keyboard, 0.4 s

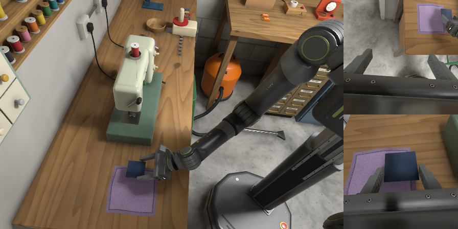R -38 822 359, -82 58 4, 4 0 100, 69. L 168 597 21, -53 82 22, 17 -15 97, 110. Camera 891, 8 79 61, 100 -10 0

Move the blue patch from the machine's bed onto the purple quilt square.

R> a6 f41 s49 x4
